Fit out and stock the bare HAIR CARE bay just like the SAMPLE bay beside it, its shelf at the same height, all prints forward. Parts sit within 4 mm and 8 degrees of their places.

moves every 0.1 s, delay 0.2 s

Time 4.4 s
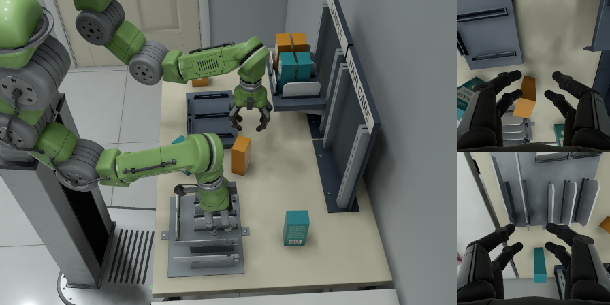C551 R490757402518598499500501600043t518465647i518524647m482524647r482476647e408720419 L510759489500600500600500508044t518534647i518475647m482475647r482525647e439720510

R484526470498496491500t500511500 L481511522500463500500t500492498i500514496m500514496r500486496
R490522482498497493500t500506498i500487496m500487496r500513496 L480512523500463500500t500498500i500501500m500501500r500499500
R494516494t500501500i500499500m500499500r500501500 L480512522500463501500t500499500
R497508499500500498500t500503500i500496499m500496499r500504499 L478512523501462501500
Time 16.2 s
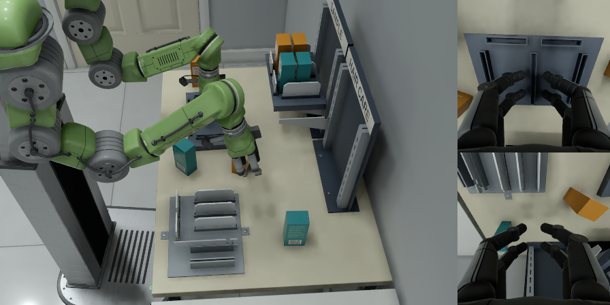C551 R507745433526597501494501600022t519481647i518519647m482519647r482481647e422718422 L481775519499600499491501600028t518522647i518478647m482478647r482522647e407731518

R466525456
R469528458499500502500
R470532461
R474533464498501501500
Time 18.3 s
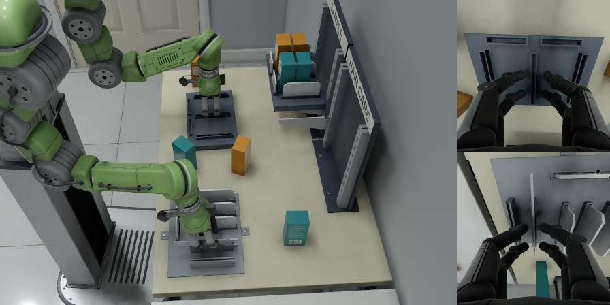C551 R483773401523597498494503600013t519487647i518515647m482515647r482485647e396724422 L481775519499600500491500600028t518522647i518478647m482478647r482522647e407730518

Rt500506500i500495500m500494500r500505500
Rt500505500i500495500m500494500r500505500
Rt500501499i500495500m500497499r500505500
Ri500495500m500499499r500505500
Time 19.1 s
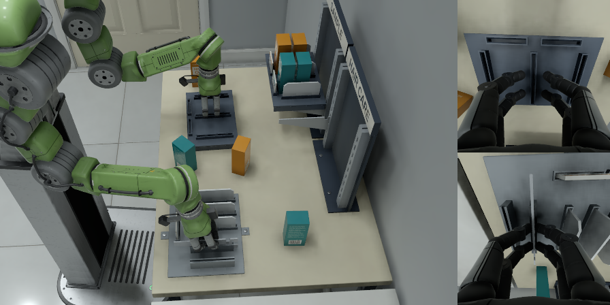C551 R483776401523597498494503600000t519493647i518508647m482508647r482493647e395724422 L481775519499600500491500600028t518522647i518478647m482478647r482522647e407730518

R499485500t500533477
R499474500m500456464r500540467
R499469501i500458466
R506472505
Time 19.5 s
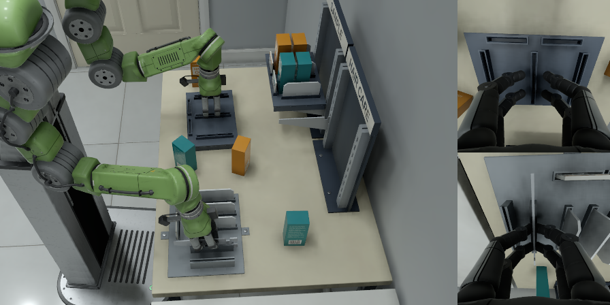C551 R484773400523597498494503600000t519495646i518507646m482506646r482494646e396723422 L482775519499600500491500600028t518522647i518478647m482478647r482522647e407730518

R515476510
R529482518500499500500
R540487525
R547491530501499500500
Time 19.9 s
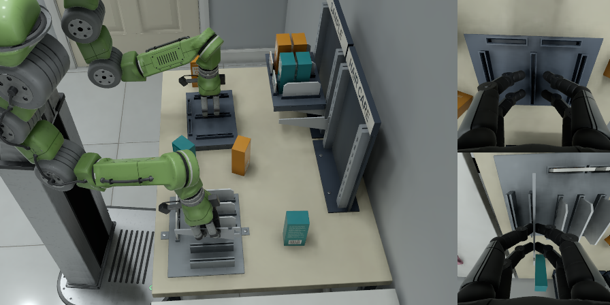C551 R486763402523597498494504600000t519495646i518507646m482506646r482494646e399722421 L481775520500600500491500600028t518522647i518478647m482478647r482522647e407730518

R548493530
R549495529502500500500
R550496527
R551495525
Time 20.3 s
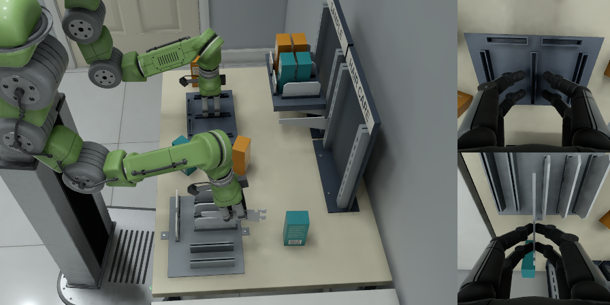C551 R506759415522597499493503600000t519495646i518507646m482506646r482494646e421720419 L482775519499600500491500600028t518522647i518478647m482478647r482522647e407730518

R551494523501499499500
R551493522
R551493521501500499500
R550493521502500499500
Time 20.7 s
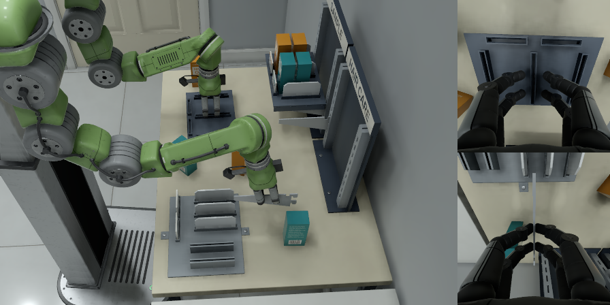C551 R528757425522598500493502600000t519495646i518507646m482506646r482494646e442715422 L482775519500600500491500600028t518522647i518478647m482478647r482522647e407730518

R545493519
R533494515
R520495509
R510498503
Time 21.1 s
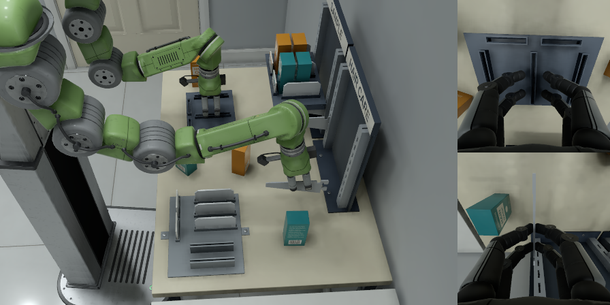C551 R547755434522598501493500600000t519495646i518507646m482506646r482494646e459706426 L482775520499600500491500600028t518522647i518478647m482478647r482522647e407730518

R505499500
R503499499
R504498499
hold
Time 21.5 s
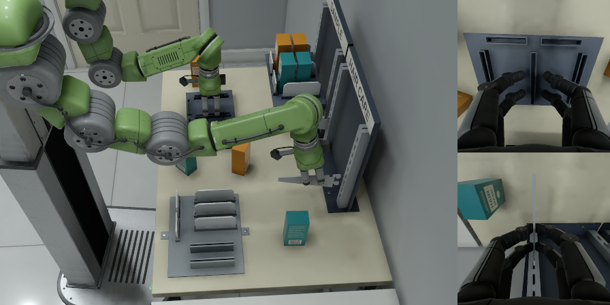C551 R552754436522597502493500600000t519495646i518507646m482506646r482494646e462703426 L481775520500600500491500600028t518522647i518478647m482478647r482522647e407730518

Rt500531478i500458465m500456465
hold
hold
R498499500
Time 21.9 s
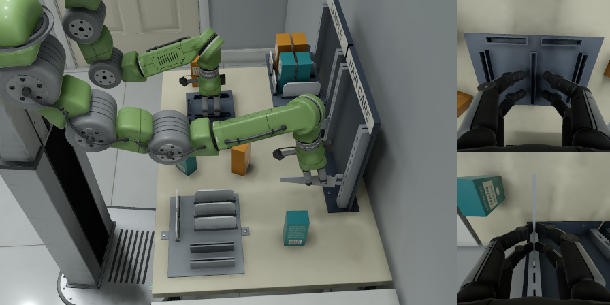C551 R553754436522597502493500600000t519495646i518507646m482506646r482494646e463703426 L482775520499600500491500600028t518522647i518478647m482478647r482522647e407730518

hold
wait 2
R500499500
R502500499500499501500
R504500499
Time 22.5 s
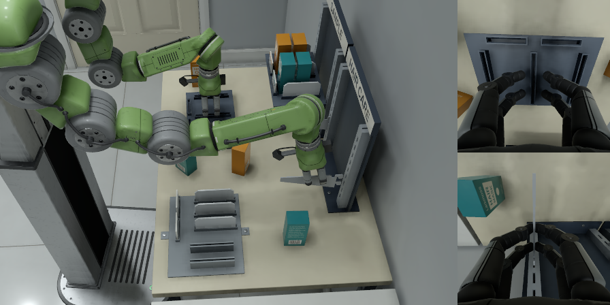C551 R553754436523597502493500600000t519495646i518507646m482506646r482494646e462703426 L482775520499600500491500600028t518522647i518478647m482478647r482522647e407730518

R506499500
R505499500
R505498500
R504498500
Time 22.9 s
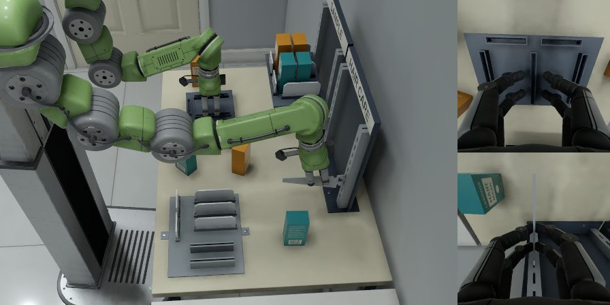C551 R555755436522598502492500600000t519495646i518507646m482506646r482494646e465701426 L482775519499600500491500600028t518522647i518478647m482478647r482522647e407730518

R505498500
R504500500
R505498500
R504498500
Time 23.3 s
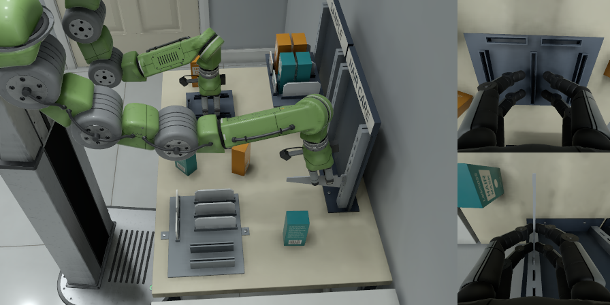C551 R557755436521598502492500600000t519495646i518507646m482506646r482494646e467699426 L482775520499600500491500600028t518522647i518478647m482478647r482522647e407730518

R503499500
R501500500
R501501500
R501504500
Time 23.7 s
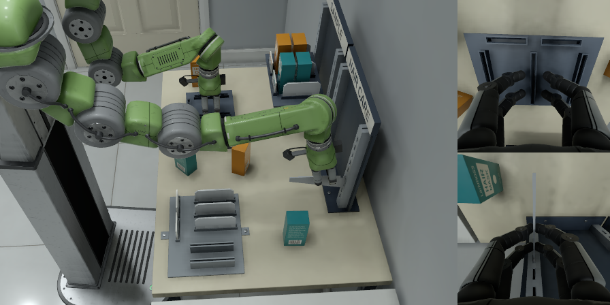C551 R559755436521598502492500600000t519495646i518507646m482506646r482494646e469698427 L481775520500600500491500600028t518522647i518478647m482478647r482522647e407730518

R501505500
R500505499t499531479i500457464
R500504499
R500503499
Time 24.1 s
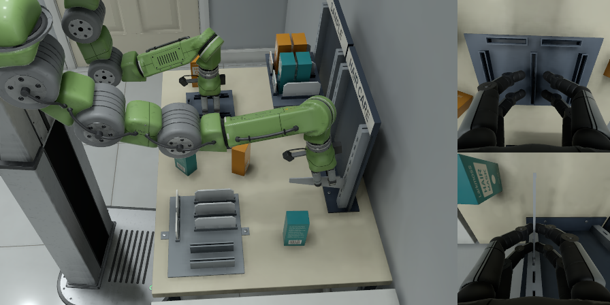C551 R559757436521598502492500600000t519495646i518507646m482506646r482494646e469698427 L481775519499600500491500600028t518522647i518478647m482478647r482522647e407730518

R500501500
hold
hold
hold
hold
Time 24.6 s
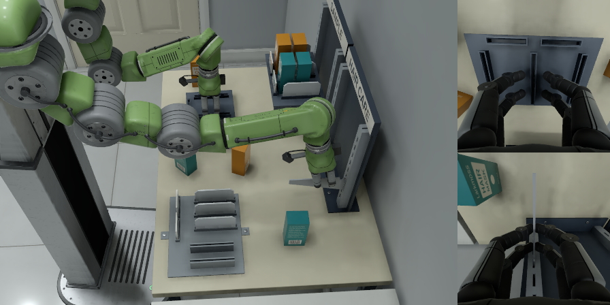C551 R559757436522598502492500600000t518495646i518507646m482506646r482494646e469698427 L481775519500600500491500600028t518522647i518478647m482478647r482522647e407730518

Rt500518490i500473483m500473484r500526484 L502507499501500499500t500495500i500505500m500505500r500495500
Rt500502499i500497499m500497499r500503499 L503513498
Rt500499500i500501500m500501500r500499500 L502515499t500495500i500505500m500505500r500495500
Rt500499500i500501500m500501500r500499500 L500512500t500495500i500505500m500505500r500495500
Rt500498500i500501500m500501500r500499500 L500508500t500495500i500505500m500505500r500495500
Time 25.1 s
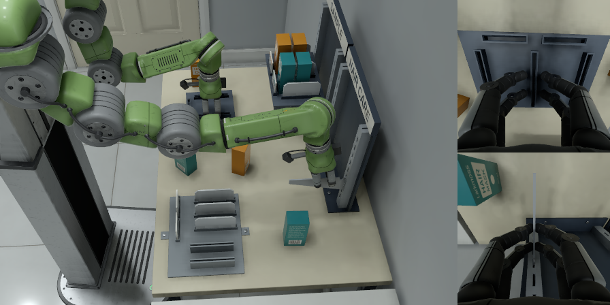C551 R559757436522598502492500600000t519494646i518508646m482507647r482493646e469698427 L482778519500600500491500600020t518518647i518482647m482482647r482518647e407730518

Rt500498499i500501499m500501499r500498499 Lt500495500i500505500m500505500r500495500
Rt500491499i500507499m500508499r500492499 Lt500495500i500505500m500505500r500495500
R498497500t500489500i500511500m500512499r500488500 Lt500500499i500505500m500505500r500499500
R498492500i500508501m500509500r500491501 Lt500493497i500509496m500510496r500490496
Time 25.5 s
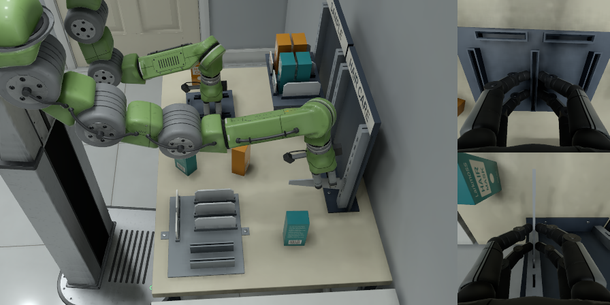C551 R559758436522598502492500600003t519491646i518510646m482509647r482491646e469698427 L483781519500600500491500600011t518513647i518487647m482487647r482513647e406731518

R498487500 Lt500480490i500527485m500527485r500472485
R495481499t500499500 Lt500469482i500540472m500540471r500458471
R489476497 Lt500467479i500543468m500543467r500456467
R475478493 Li500542468
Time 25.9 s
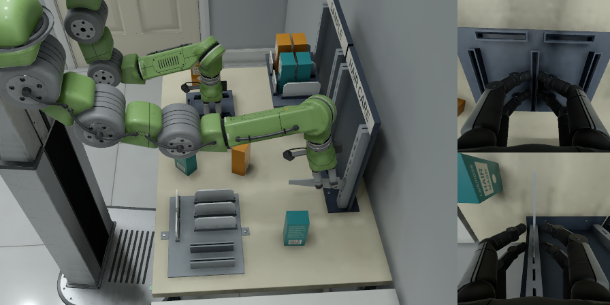C551 R559754436522598502492500600022t519481646i518519647m482519646r482481646e469698427 L483781519500600500491500600007t518512646i518489646m482489646r482512646e406731518

R461483490500500499500 L498498499t500469480
R450492489 L498493499r500458468
R446499488 L499486500
R445506488500501500500 L503473501
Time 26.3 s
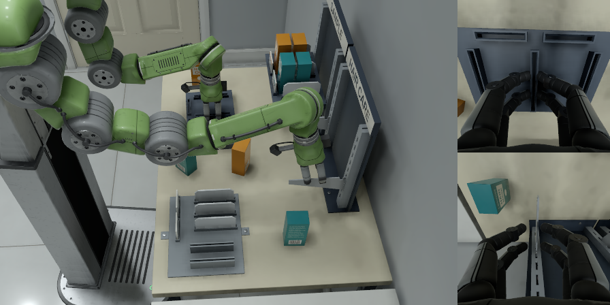C551 R546746433523597502492500600022t519481646i518519647m482519646r482481647e456706424 L482780519500600500491500600005t518511646i518489646m482490646r482511646e406731518

R446511489 L508461501
R447515489 L515453499
R449518488500500500500 L520452495
R452518488 L522455490
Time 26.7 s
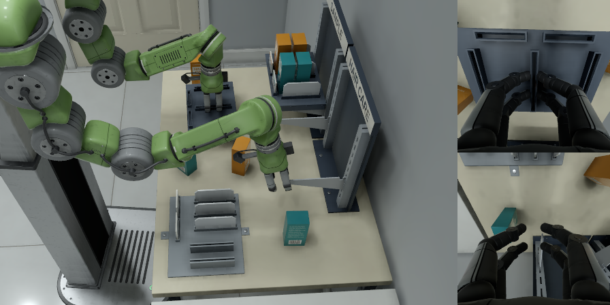C551 R527749429524597502493500600022t519481646i518519647m482519646r482481647e441713422 L484769520500600500491500600005t518511646i518489646m482490646r482511646e409730518

R455518488 L520458485
R456518487500501500500 L519460480
R454522486 L520459474
R455524486 L520460468
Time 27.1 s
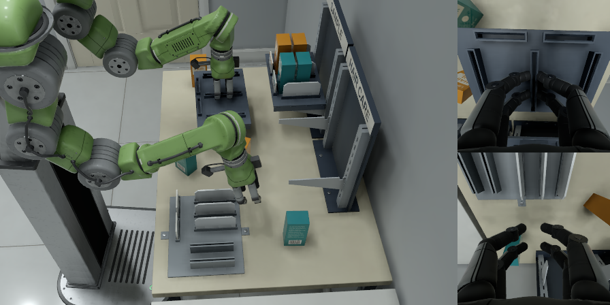C551 R508756424525597502493500600022t519481646i518519647m482519646r482481647e422720420 L493753515500600501491499600005t518511646i518489646m482490646r482511646e420720518

R460524487500500500500 L519462464
R469520490 L518466461
R479515493 L517469459
R489508497 L516473457
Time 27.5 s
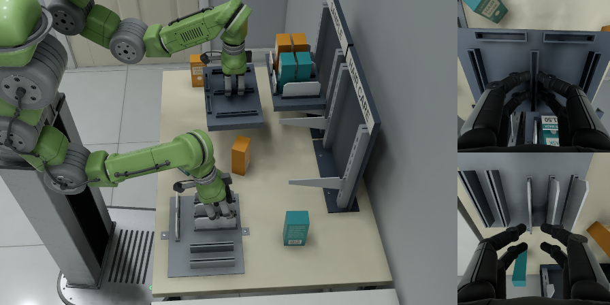C551 R491766418525597502493499600022t519481646i518519647m482519646r482481647e402724420 L501738502500600501491499600005t518511646i518489646m482490646r482511646e429705515

R495504499 L517476455499501499500
R499500500500500499500 L519480454
L522485454e529482477
L527494457e531483477
